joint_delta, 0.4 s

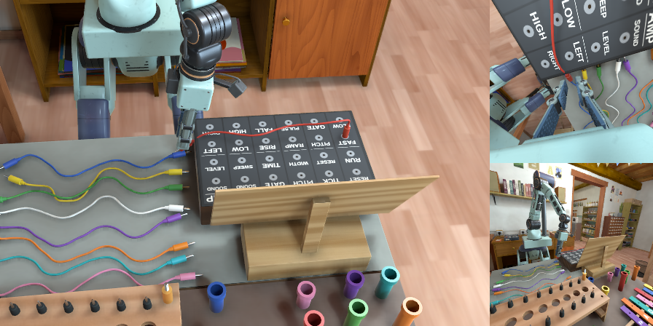R joints -18 20 7 121 -15 46 -53, 389 112 80, -3 -17 -99, 100 -4 -3, 21. Torso joints 264. Base. Camera 1192 105 933, -64 11 -76, 11 99 5

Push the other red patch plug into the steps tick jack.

R486514497521483456525500 B500500500
